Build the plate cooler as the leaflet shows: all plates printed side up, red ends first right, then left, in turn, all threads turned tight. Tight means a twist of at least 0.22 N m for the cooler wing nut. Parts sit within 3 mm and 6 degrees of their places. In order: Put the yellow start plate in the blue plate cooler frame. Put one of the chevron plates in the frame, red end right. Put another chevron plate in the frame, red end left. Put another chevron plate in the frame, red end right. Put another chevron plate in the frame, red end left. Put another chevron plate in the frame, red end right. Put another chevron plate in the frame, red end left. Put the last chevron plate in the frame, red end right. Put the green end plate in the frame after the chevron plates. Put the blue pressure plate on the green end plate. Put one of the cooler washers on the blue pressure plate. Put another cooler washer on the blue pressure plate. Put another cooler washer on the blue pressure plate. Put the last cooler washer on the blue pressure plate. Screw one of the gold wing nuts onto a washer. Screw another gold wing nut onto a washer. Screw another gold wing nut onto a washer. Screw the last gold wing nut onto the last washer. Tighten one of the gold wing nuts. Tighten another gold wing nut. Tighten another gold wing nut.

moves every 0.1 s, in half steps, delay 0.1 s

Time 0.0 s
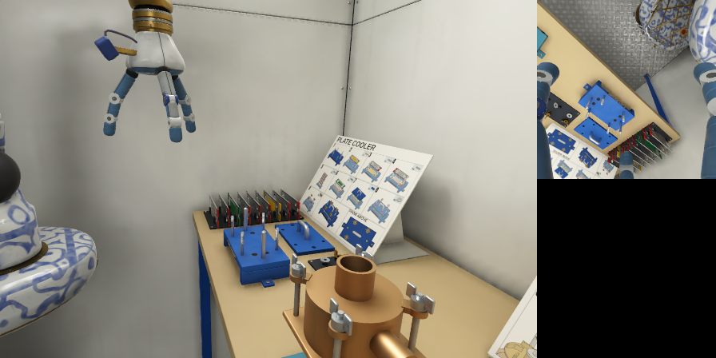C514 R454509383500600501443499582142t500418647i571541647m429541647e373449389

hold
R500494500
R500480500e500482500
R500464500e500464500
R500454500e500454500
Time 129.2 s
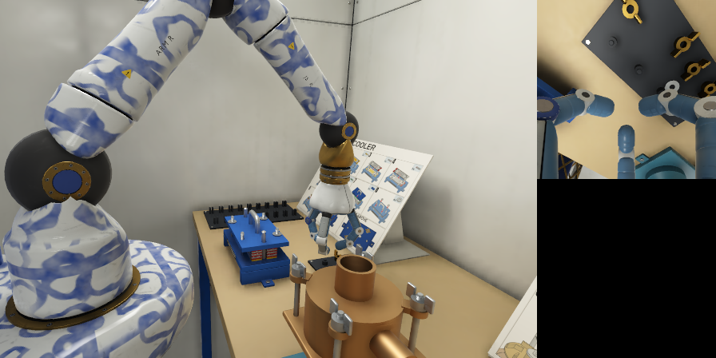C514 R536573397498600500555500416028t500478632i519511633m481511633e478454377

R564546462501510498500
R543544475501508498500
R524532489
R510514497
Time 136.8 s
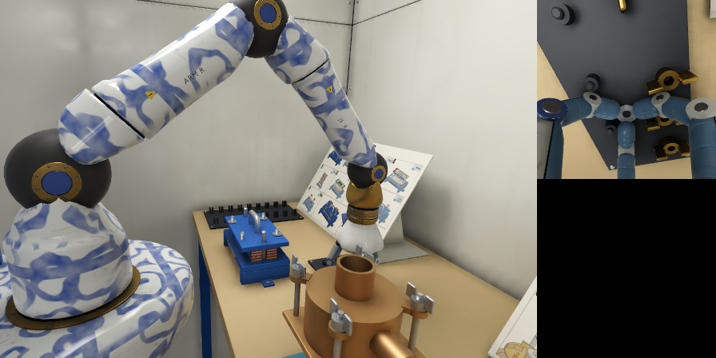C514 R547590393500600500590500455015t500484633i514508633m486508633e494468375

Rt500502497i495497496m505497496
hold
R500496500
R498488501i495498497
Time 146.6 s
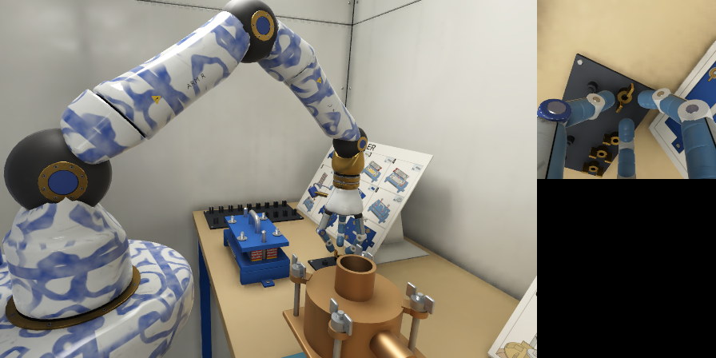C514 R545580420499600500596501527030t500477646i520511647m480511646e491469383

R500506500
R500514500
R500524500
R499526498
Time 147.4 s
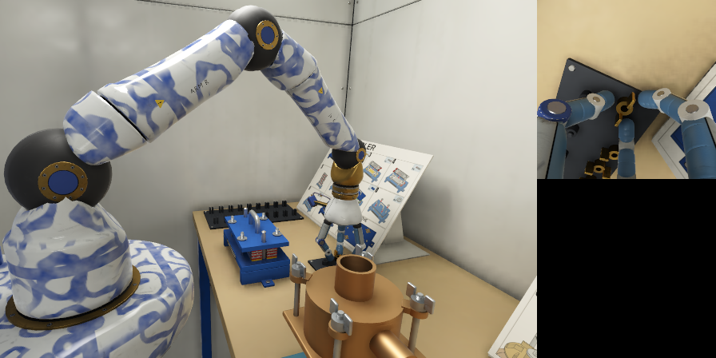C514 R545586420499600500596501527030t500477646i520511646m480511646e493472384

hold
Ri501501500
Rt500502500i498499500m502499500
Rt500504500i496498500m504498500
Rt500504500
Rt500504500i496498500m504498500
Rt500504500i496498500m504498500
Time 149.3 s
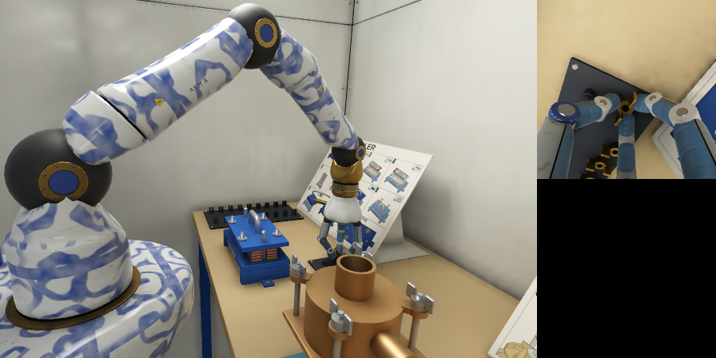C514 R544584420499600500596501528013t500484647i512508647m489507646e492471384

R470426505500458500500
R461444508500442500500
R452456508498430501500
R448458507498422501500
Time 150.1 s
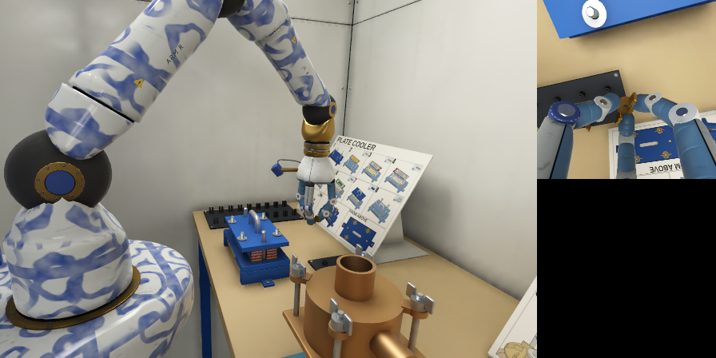C514 R526562423500600500534500594013t500484647i512508647m489507646e480455374

R446472508498422501500
R444474508498420501500
R446478508499420502500e487484477
R446482508501420502500
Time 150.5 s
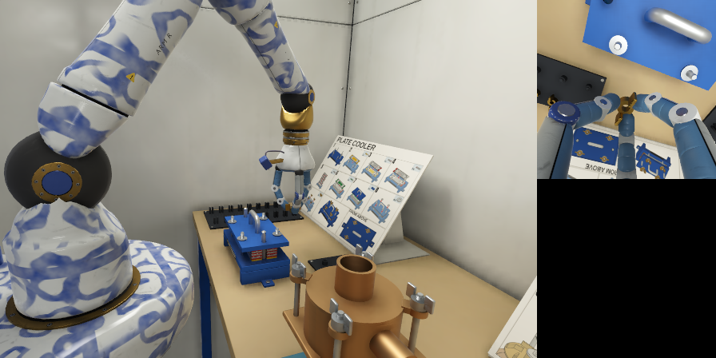C514 R514556424500600500476500597013t500484647i512508647m489507646e474449370

R446484508501420502500t500506497m506498497
R444486508500422500500
R444490508500422500500
R446494508498420501500
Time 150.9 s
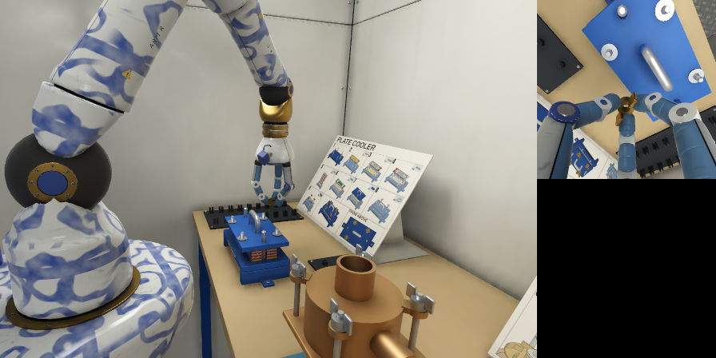C514 R502553426500600500426500567013t500484646i512508647m489507646e471446366

R448496507499420502500
R446498508501420502500
R446500508501420502500
R446504508500422500500
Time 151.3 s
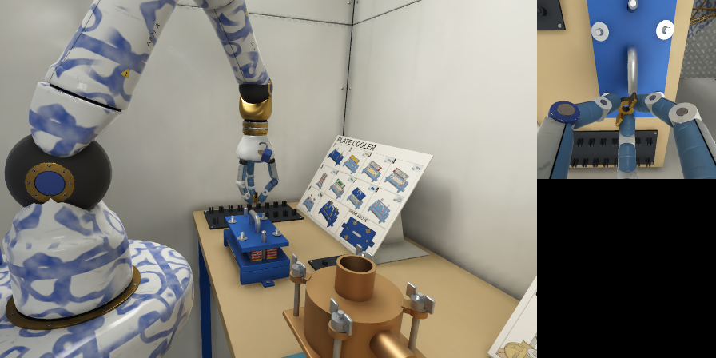C514 R491552428500600500401500514013t500484646i512508647m489507646e468445364

R450508507500426500500
R454514506500434500500
R464522505501448502500
R475530506501464502500
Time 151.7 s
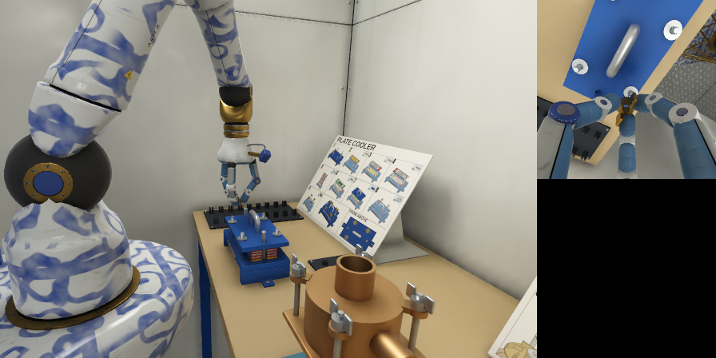C514 R481555429500600500407500463013t500484646i512508647m489507646e468444364

R488526502500482500500
R496518501500494500500
R500508500
hold
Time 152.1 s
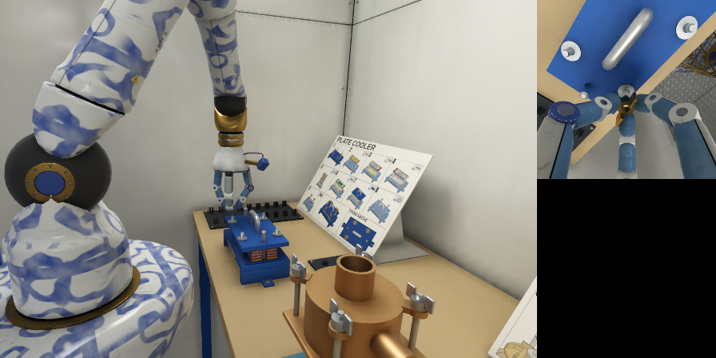C514 R478560429499600500412499452013t500484646i512508647m489507646e471446366

hold
R500502500
R500504500498500499500m505498498
R500508500
R500510500497500497500
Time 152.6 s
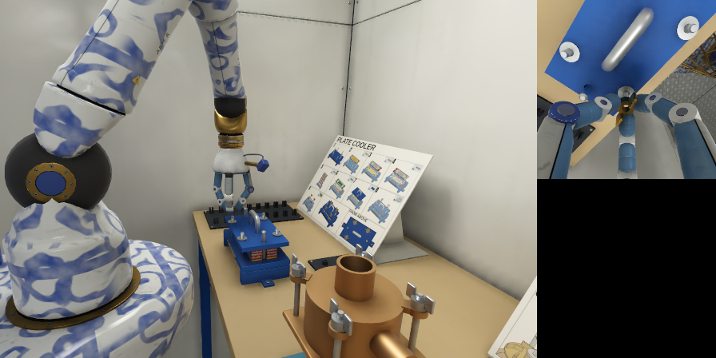C514 R478561429500600499412499452013t500484646i512508647m489508646e471447367

R500512500
R500512500
R500512500
R500514500
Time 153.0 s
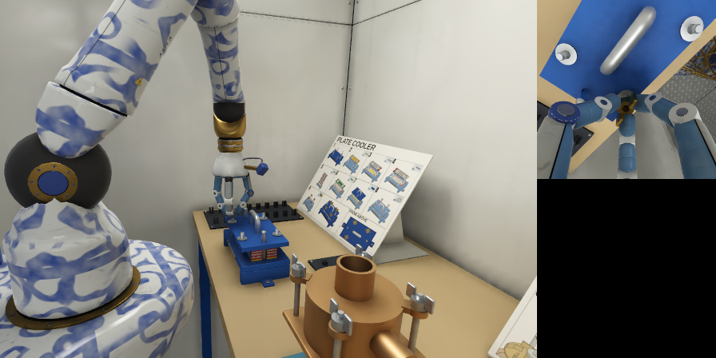C514 R478563429501600498412500452013t500484646i512508647m488508646e472448369

R500512500
R500508500
hold
hold
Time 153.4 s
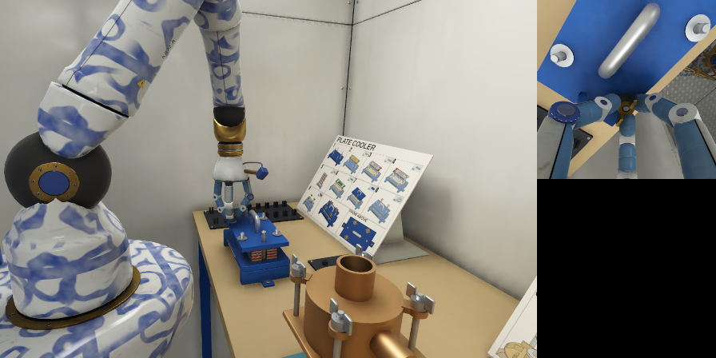C514 R478565430501600498412500452013t500484646i512508647m488508646e473449370

Rt500504498i494496497m504498498
R499498498t500501499i498499499m502499499
R492496494502500501500t500499500i501500500m499500500
R488496487503500503500t500499500i501501500m499501500
R489496472503500503500t500499500i502502500m498502500
R493498462i503502500m497502500
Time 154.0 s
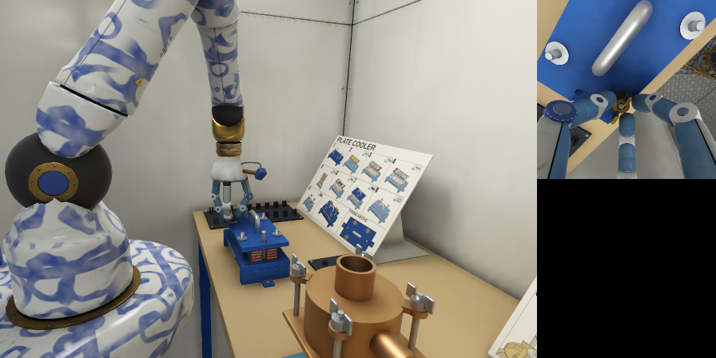C514 R477565428500600499412500452019t500478648i513508647m488508646e472448368

R483500463t500500498i506503500m494504500
R467500474t500497497i508504500m491504500
R458500494t500496497
R460500514
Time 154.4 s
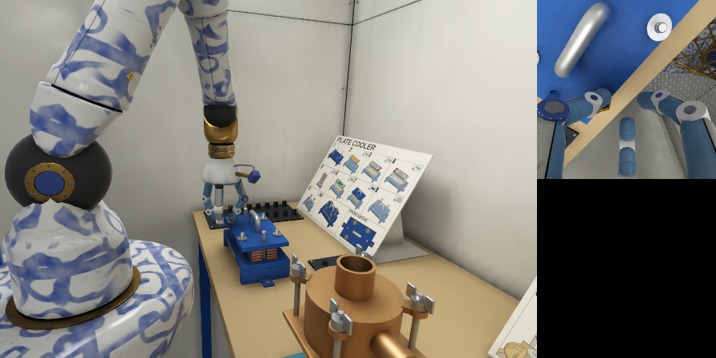C514 R473565422500600500412500452033t500472647i519512647m481512646e468445364

R474500533
R490498545t500502500i501500500
R515500542
R532502530t500498502
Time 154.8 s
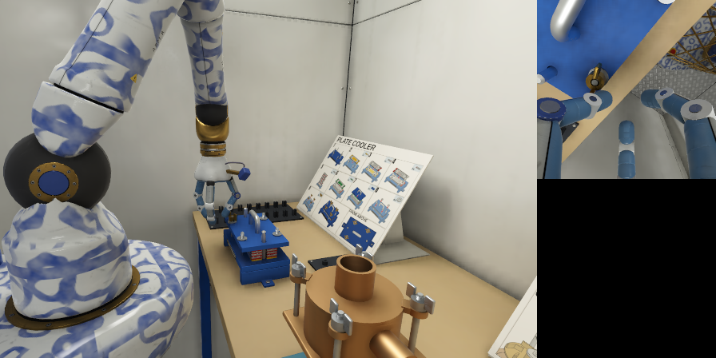C514 R468565428500600499412500452034t500475644i522513647m478513646e468446368

R542502508
R542500487t500495502
R528500469t500495502
R510500457
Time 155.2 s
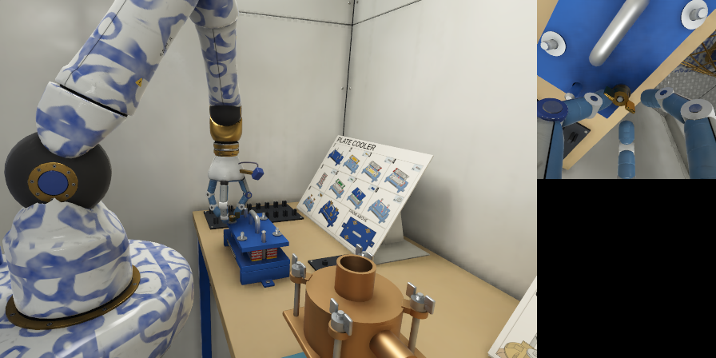C514 R476565429499600500412499452036t500474646i522513647m478513646e472448369

R488500460
R470500469
R460500491t500503500
R459500510t500505499
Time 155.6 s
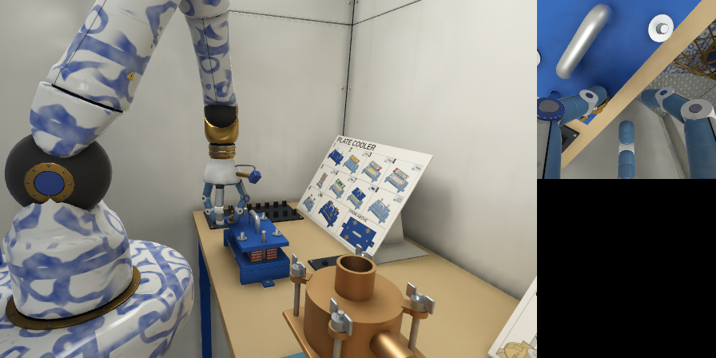C514 R473565422500600500412500452040t500467648i522513647m478513646e469445364

R471500530t500506499
R485500546t500506499
R509500545t500503499
R529502535
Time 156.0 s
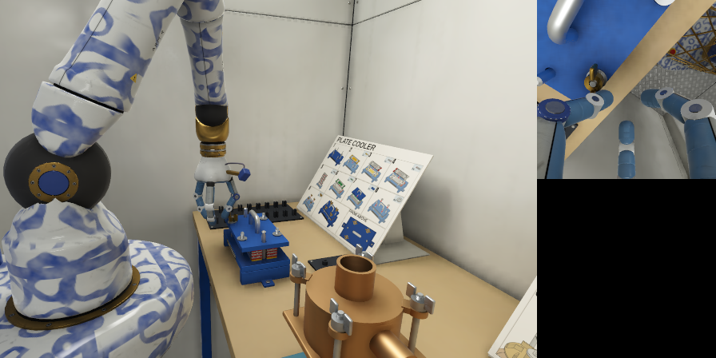C514 R468565428500600499412500452034t500477646i522513647m478513646e468446368

R541502513
R541502492t500495501
R529500470t500494502
R515500458t500494502
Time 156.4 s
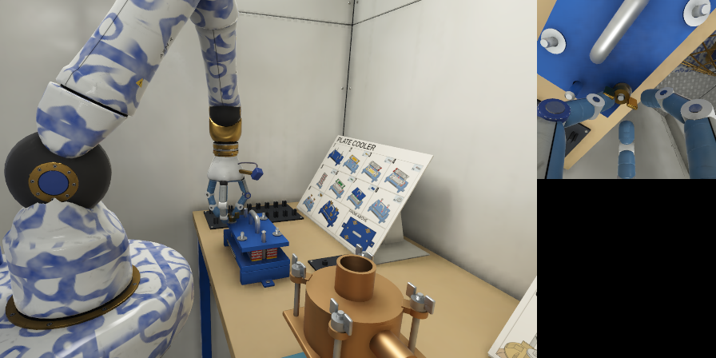C514 R476565429499600500412499452034t500476646i522513647m478513646e472448369

R493500456
R473500464
R461500487
R458500506t500504499
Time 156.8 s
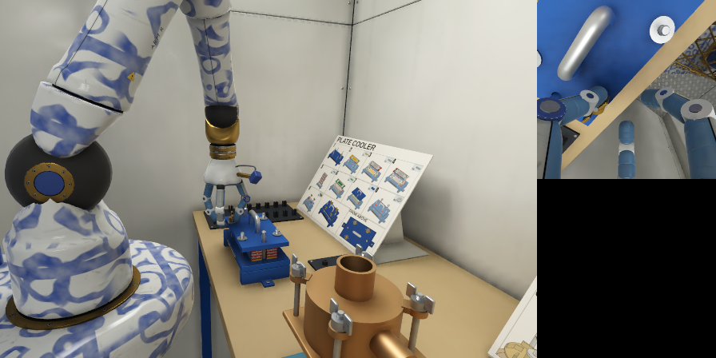C514 R473565422500600500412500452040t500468648i522513647m478513646e469445364

R468500526t500506498
R482500545t500506498
R506500546
R525502536
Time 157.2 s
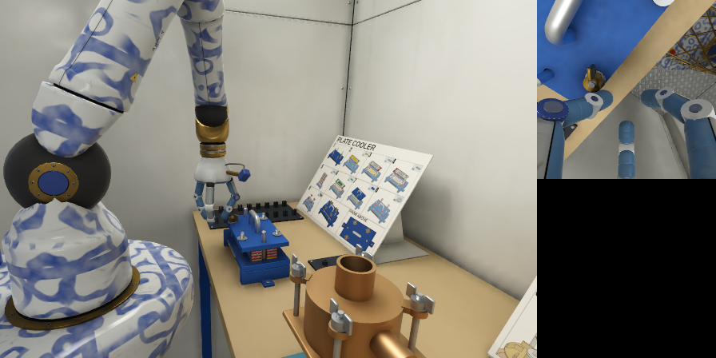C514 R468565427500600499412500452034t500476645i522513647m478513646e468446368

R540502515t500498501
R543502496t500496502
R532500474t500495502
R517500459t500495502
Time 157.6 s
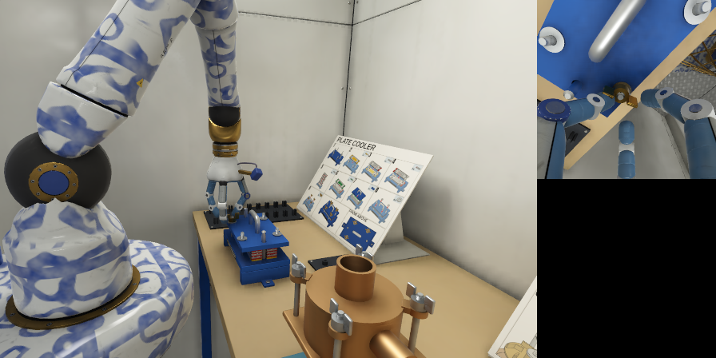C514 R476566430499600500412499452034t500476646i522513647m478513646e472448369

R497500455t500497501
R478500463
R463500482
R457500503t500504499
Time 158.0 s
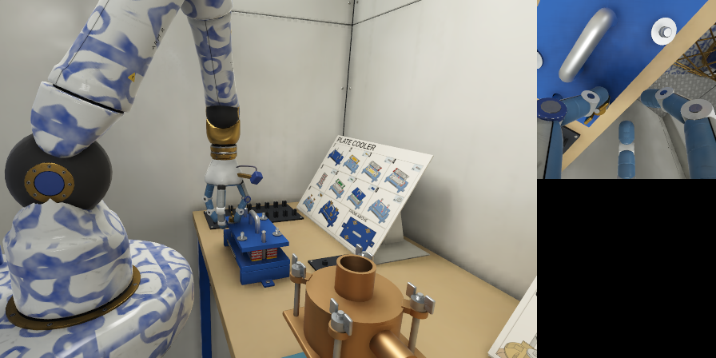C514 R474566422500600500412500452039t500469648i522513647m478513646e470445365

R466500525t500505499
R476500539t500506498
R488500531t500504499
hold
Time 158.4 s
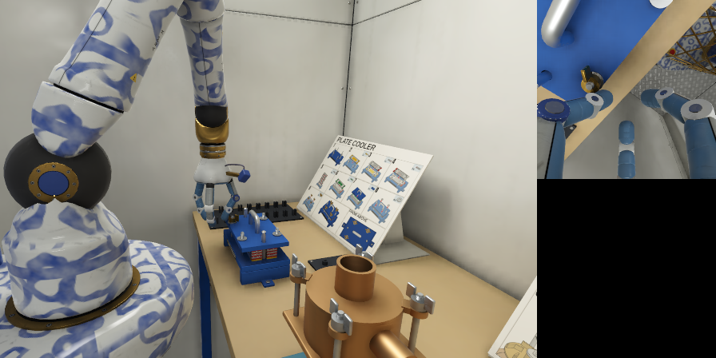C514 R468566426500600499412500453034t500476646i522513647m478513646e468445368

Rt500498501
R501502504
R501500504t500499501i498499500m502499500
R501488502t500501500i496498499m503498499
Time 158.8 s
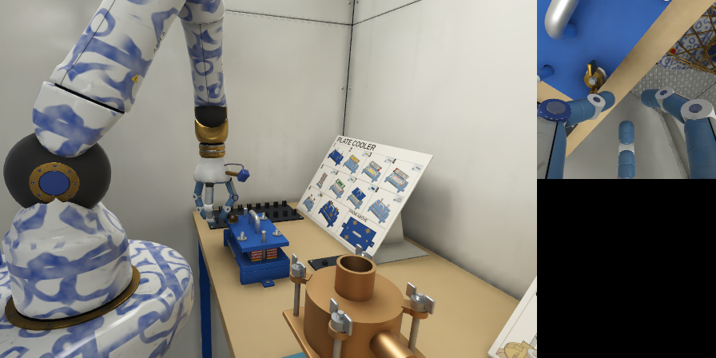C514 R468566427500600500412500452033t500477646i522513647m478513646e468446369

R502470499500502500500t500505498i491495496m508495497
R516444489500510500500t500499500i499500500m501500500
R536428481500522500500t500498501i502501501m499501501
R567446472498538501500
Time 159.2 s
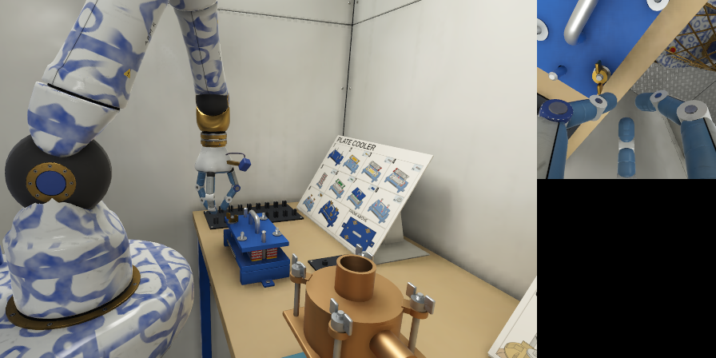C514 R470557426500600500410500457025t500479645i517510645m482510645e465443364

R594474465499552502500
R613496460499562502500
R621504457500566500500
R620510455499568498500
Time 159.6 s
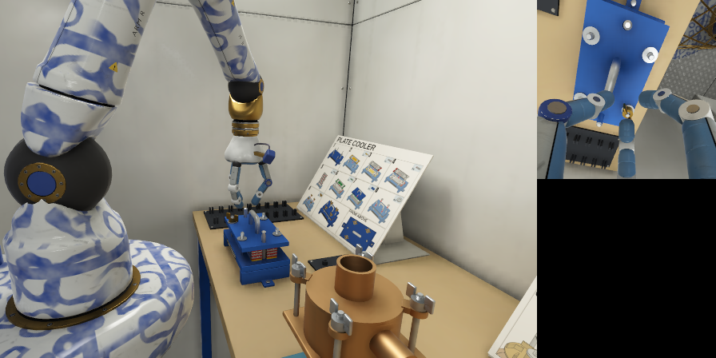C514 R490552418498600500400498495030t500477647i520512646m480512646e464441358

R622518455499568498500
R622526455499568498500
R620534455499568498500
R619540458499566498500
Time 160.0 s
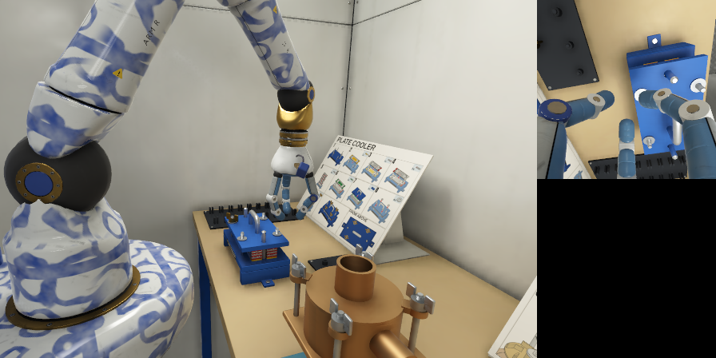C514 R516556409498600500410498543030t500477647i520512646m480512646e474446356

R617548459499564498500
R613554460499564498500
R609558461499562496500
R598556464499554496500
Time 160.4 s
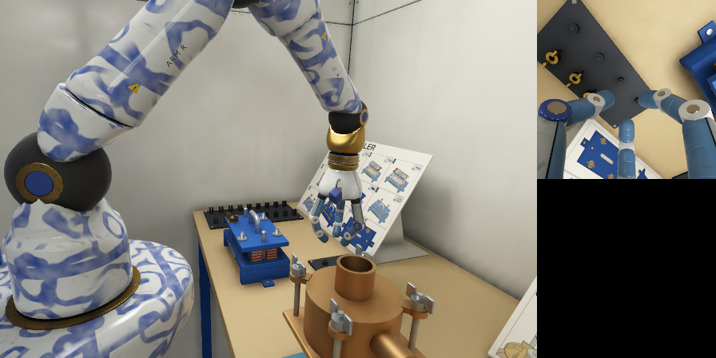C514 R540567400498600501439498580031t500477647i520512646m480512646e488456357

R581552469499546498500
R558550478499534498500
R536544489499520496500
R515526495
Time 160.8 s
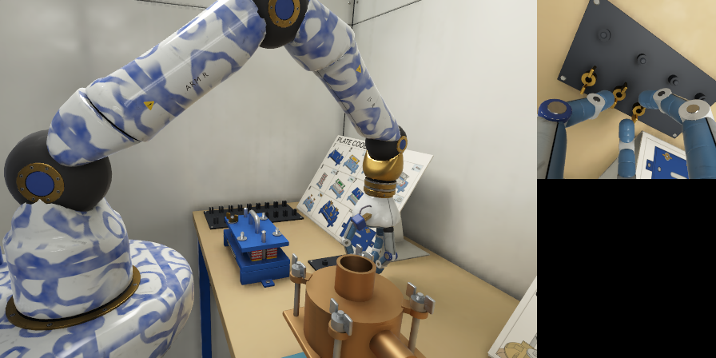C514 R555578395498600500465499594031t500477647i520512646m480512646e499467359

R504510501
R500502500
hold
R500500500500502500500
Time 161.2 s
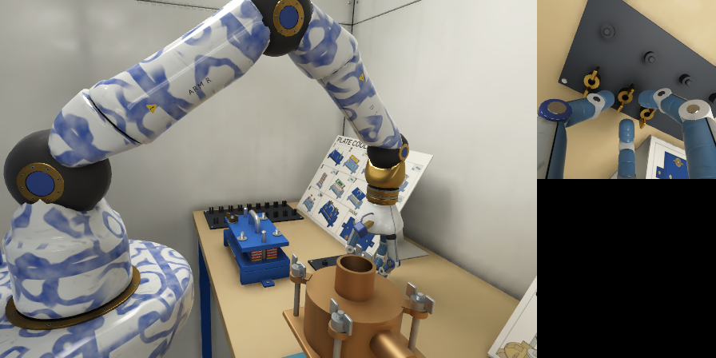C514 R556580394499600500467500594031t500477647i520512646m480512646e501469360

R500506500
R500514500500500500500
R500522500
R500526500
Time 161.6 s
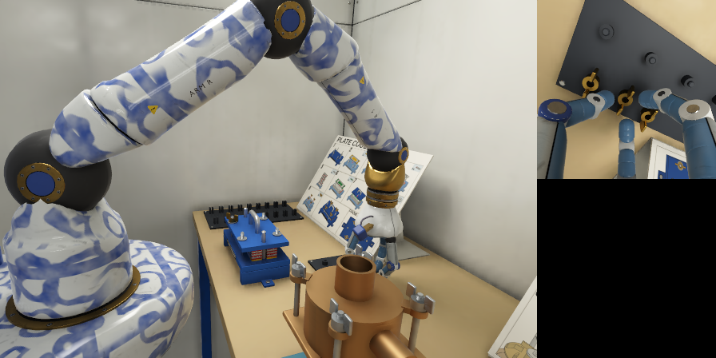C514 R556582394499600500468500595031t500477647i520512646m480512646e501470360

R500522500
R500516500
hold
hold
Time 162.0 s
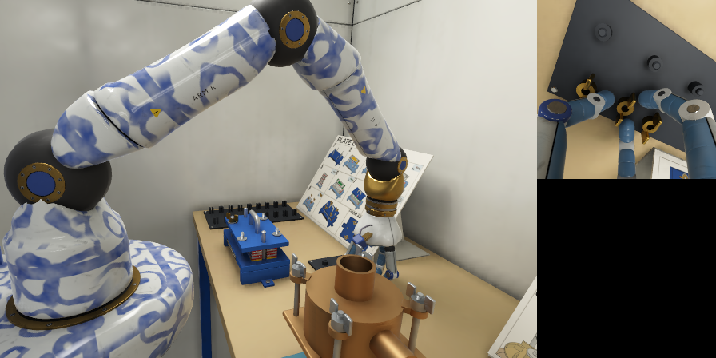C514 R556586394499600500468500595030t500477646i520512646m480512646e503473360

Rt500503500i498499500m502499500
Rt500505500i496498500m503498500
hold
Rt500505500i496498500m503498500
Rt500505500i496498500m503498500
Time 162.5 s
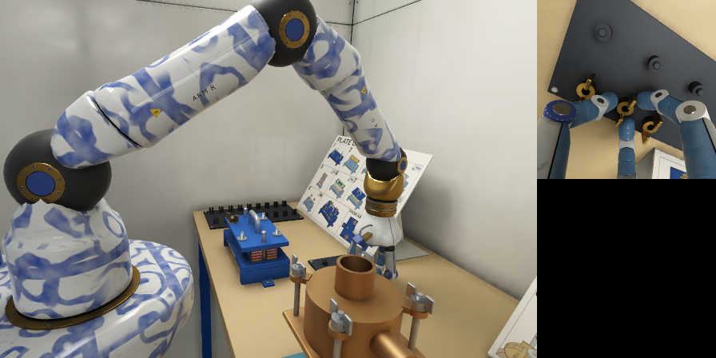C514 R556586394499600500468500595023t500481646i517510646m483510646e503473360

Ri496498500m503498500
Rt500505500i496498500m504498500
Rt500499500i501500500m504497500
Ri501500500m504497500
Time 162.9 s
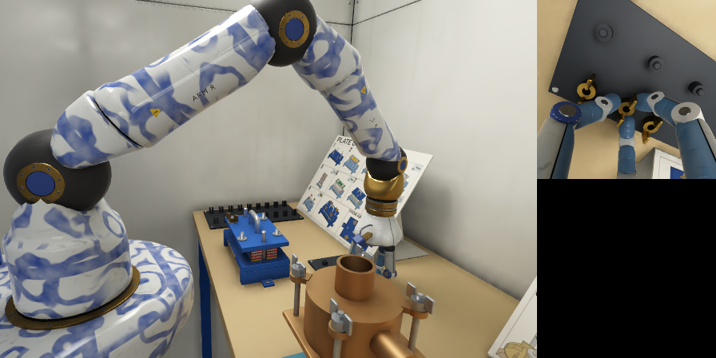C514 R556586394500600500468500595017t500485647i514509647m485509647e503473360

Rm505497500
Rt500505498i495497498m503498498
Rt500509497i492495496m505498497
Rm503498497
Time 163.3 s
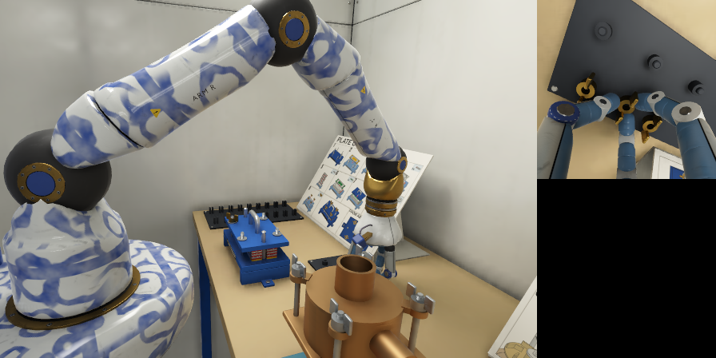C514 R557586395500600500468500595015t500484646i514509646m488507646e503473361

R498496501t500506498i494494497
R496484501500502500500m504497498
R485452507500510500500
R468426512500518500500
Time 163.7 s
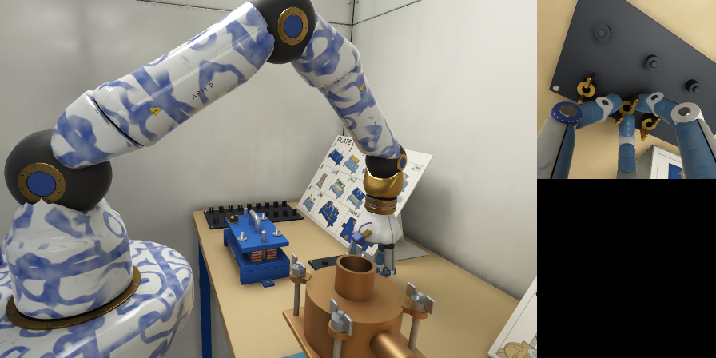C514 R556584395500600500469500595013t500485647i513509646m489507646e502472360

R442428522500534500500
R421444530501546502500
R404452535501556502500
R394454538501564502500i495493496m503497498
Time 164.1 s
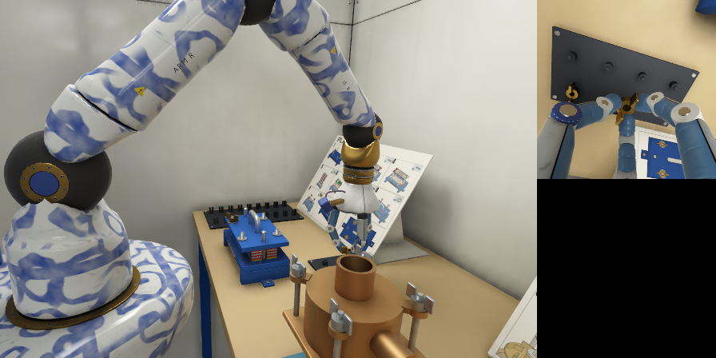C514 R543570400500600500496500600013t500485647i513509646m489507646e491459362

R391454539501566502500
R391454539499566502500
R398458537499560502500
R408466534501554502500
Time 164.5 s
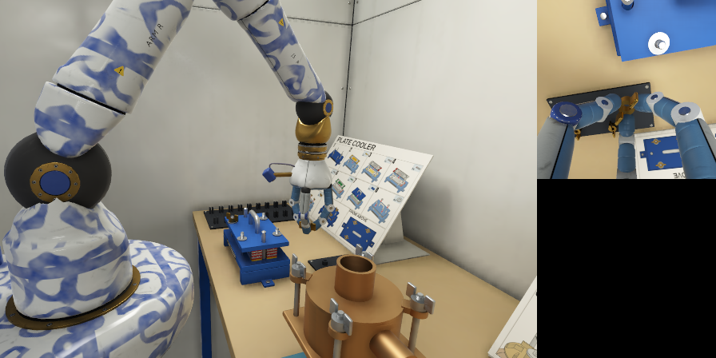C514 R520561408500600500542500591013t500485647i513508646m489507646e474448366

R430486525501542502500
R453504518499530502500t500507497i495493497m502498499
R476514509499516502500
R491514505501506502500
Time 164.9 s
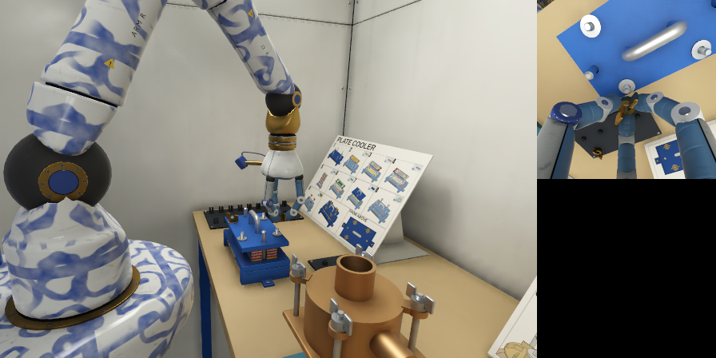C514 R507559413500600499565501576013t500485647i514508646m489507646e464444367

R498508501
hold
hold
hold
R499502498501500502500
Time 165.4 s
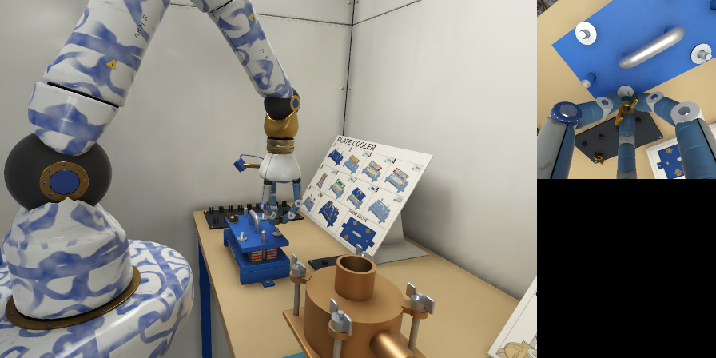C514 R506560413499600500566501575013t500485647i514508646m489507646e464444368

R501504498499500504500
R501506498499500504500
R502506499500500506500
R502508499
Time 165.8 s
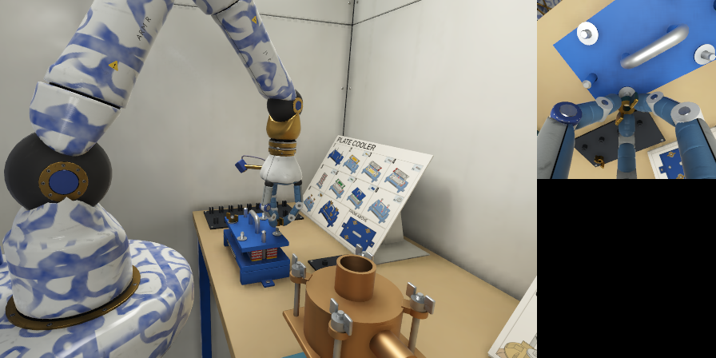C514 R506561412497600500566503575013t500485647i514508646m489507646e466445368

R502512499
R499516498m501498499
R500516500
R500512500
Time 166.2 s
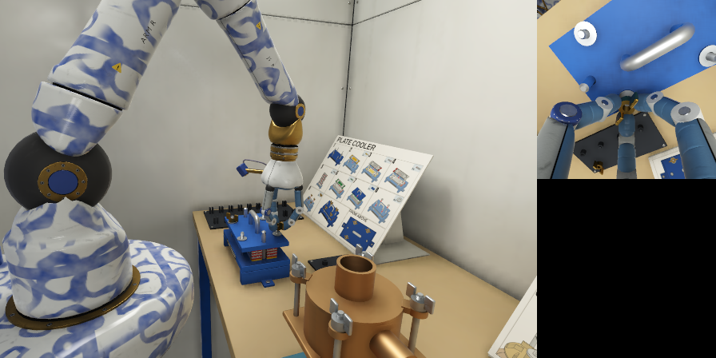C514 R507564412495600500566504575013t500485647i514508646m488507646e468446369

R500508500
R500504500
R500502500
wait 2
Rt500504499i497496499m500499500
R500498500t500499500i500500501m500500501
R502496508501500496500i501500500m499500500
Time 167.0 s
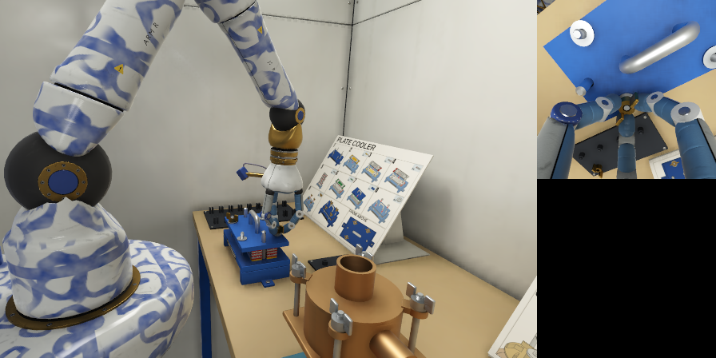C514 R507566412495600500566503575014t500485647i514508646m488507646e469447370

R505496517500500492500t500498500i502501500m498501500
R497496530500500494500t500499499i502501499
R491498540t500501499i503502500m497502500
R504500543t500497497i508504500m492505500
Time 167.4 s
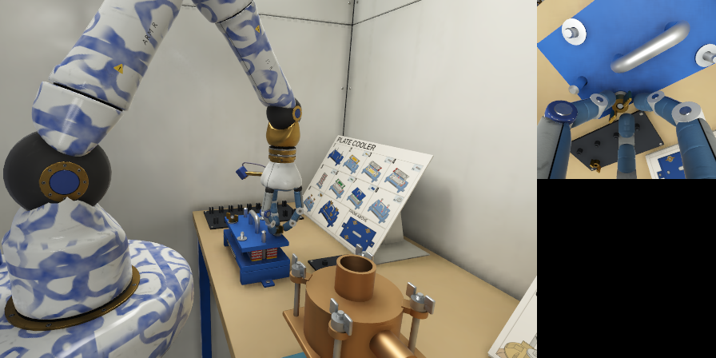C514 R507565415499600499566501575021t500477649i515509647m487508646e468447371

R525500534t500496497i506503500m492504500
R539500518t500497497
R541500498i502501500
R535500477
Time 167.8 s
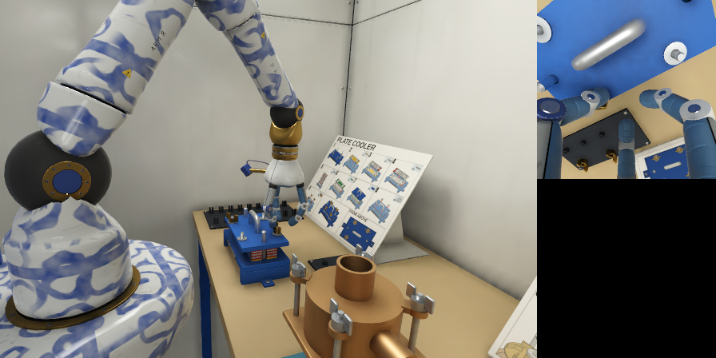C514 R510565422498600499566501575036t500470647i521512646m479512646e471449375

R523500458t500502499
R499500454t500501500m499501500
R478502461t500499501
R463500480t500497502
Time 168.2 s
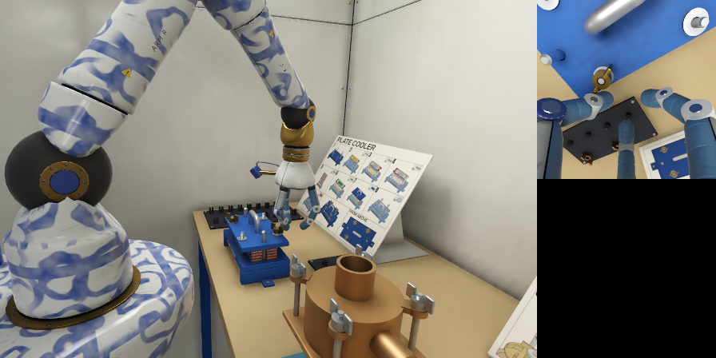C514 R515565416499600500566501575033t500477644i522513646m478512646e472449372

R458500498t500496503
R465500521t500495503
R477502536
R498500542
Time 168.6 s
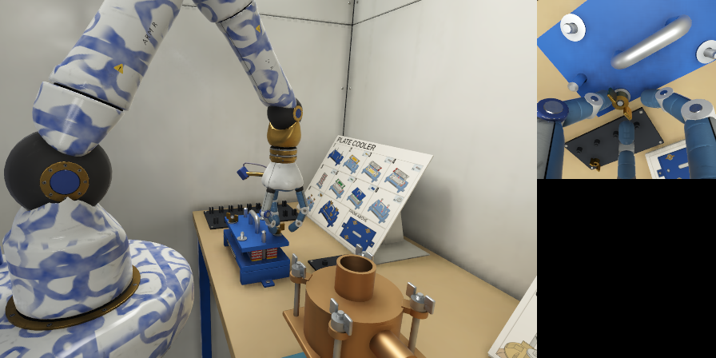C514 R507565415499600500566501575036t500474646i522513646m478513646e468446371

R520500538
R536500523t500503500
R542502502t500505499
R537500478t500506498
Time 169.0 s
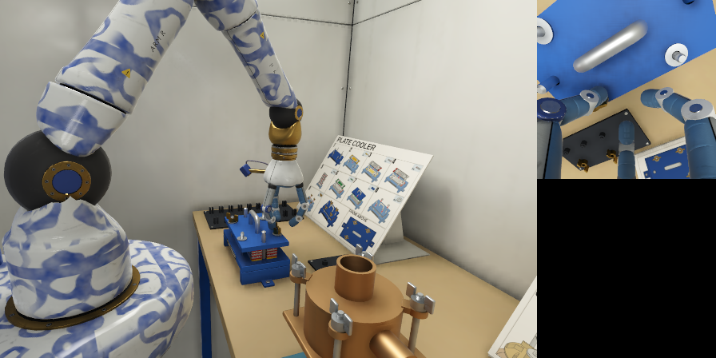C514 R510565422498600499566501575039t500469648i522513646m478513646e470449375

R530500460t500505498
R505500455
R482502460
R465502475t500497501
